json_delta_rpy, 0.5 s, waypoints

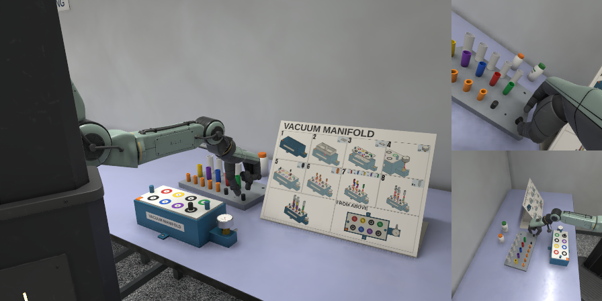R 290 -561 62, 2 -7 -100, 35 -93 7, 12, tips 19 34 148, 20 79 150, 8 52 89, -13 49 80. Base. Camera -722 -107 545, 88 -35 -31, -39 -92 -6

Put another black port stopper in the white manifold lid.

{"arm": {"position": {"x": -0.7, "y": -0.8, "z": -20.1}, "rotation": {"roll": -0.1, "pitch": 0.0, "yaw": 0.0}, "thumb": {"thumb_x": 0.1, "thumb_y": -0.1, "thumb_z": 0.0}, "index": {"index_x": -0.5, "index_y": -0.4, "index_z": -0.1}, "middle": {"middle_x": -0.2, "middle_y": 0.1, "middle_z": -0.2}, "ring": {"ring_x": 0.0, "ring_y": 0.0, "ring_z": -1.2}}, "base": {"forward": 0.1, "left": 0.0, "turn_left": 0.0}}
